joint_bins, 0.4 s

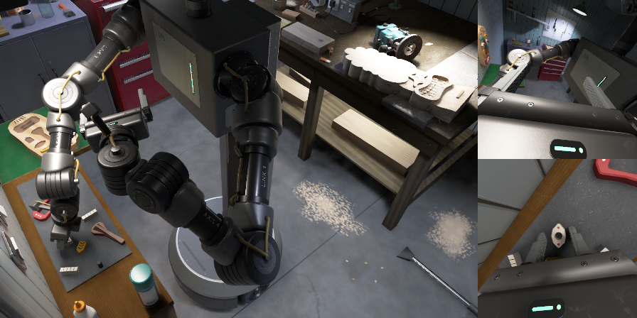R joints 74 -14 -117 47 -66 -16 11, 595 -19 33, 28 -20 -94, -57 -82 0, 45. L joints 56 47 -21 126 -50 47 -83, 359 131 549, -35 -94 -7, -93 34 12, 110. Torso joints 815. Base. Camera 534 790 1056, -42 -53 -74, -79 61 0

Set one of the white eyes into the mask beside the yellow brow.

127 128 127 126 129 128 127 103 128 128 128 128 128 128 128 255 128 128 128 128
